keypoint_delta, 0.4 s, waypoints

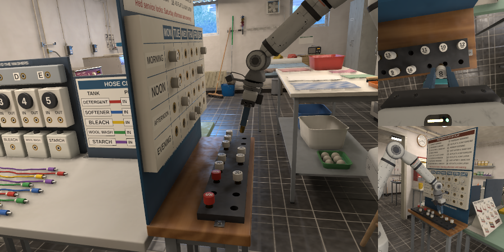R 185 285 974, -22 97 8, 29 -1 96, 25. Camera 1249, -2 28 96, 100 7 0

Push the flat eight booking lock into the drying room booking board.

R517443420415453549400453501
